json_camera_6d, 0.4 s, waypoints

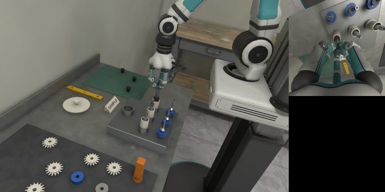R 61 -48 915, -10 84 53, -100 -9 -4, 8, tips 0 -11 146, 12 -4 146, 8 10 146, -6 10 146, -10 -3 146. Base. Camera 638, 15 -83 -54
{"arm": {"position": [0.061, -0.048, 0.915], "rotation": [-0.009, 0.530, -0.848, -0.995, -0.088, -0.045], "gripper": 0.008, "thumb": [0.000, -0.011, 0.146], "index": [0.012, -0.004, 0.146], "middle": [0.008, 0.010, 0.146], "ring": [-0.006, 0.010, 0.146], "little": [-0.010, -0.003, 0.146]}, "base": [0.000, 0.000, 0.000]}

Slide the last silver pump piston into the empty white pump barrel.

{"arm": {"position": [0.064, -0.039, 0.920], "rotation": [-0.051, 0.526, -0.849, -0.988, -0.148, -0.032], "gripper": 0.000, "thumb": [0.000, 0.003, 0.137], "index": [-0.009, 0.004, 0.130], "middle": [-0.003, -0.007, 0.132], "ring": [0.007, -0.009, 0.130], "little": [0.009, 0.004, 0.133]}, "base": [0.000, 0.000, 0.000]}
